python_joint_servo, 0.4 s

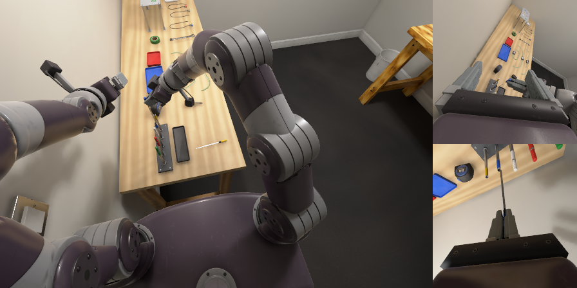R joints -21 33 13 90 -109 -32 72, 529 112 278, 26 64 -72, -94 35 -2, 7. L joints 1 -15 19 131 -3 -15 -158, 473 195 416, 86 0 -51, 18 -94 29, 94. Torso joints 767. Camera 6 -13 825, 48 -11 -87, -22 -98 0
right.servo_j([-0.364, 0.579, 0.222, 1.563, -1.898, -0.567, 1.253])
right.gripper.move(0.007)
left.servo_j([0.020, -0.265, 0.340, 2.287, -0.052, -0.255, -2.754])
left.gripper.move(0.094)
torso.move(0.767)

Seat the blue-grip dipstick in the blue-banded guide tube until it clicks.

right.servo_j([-0.374, 0.624, 0.218, 1.522, -1.893, -0.559, 1.255])
right.gripper.move(0.005)
left.servo_j([0.020, -0.266, 0.340, 2.288, -0.052, -0.256, -2.754])
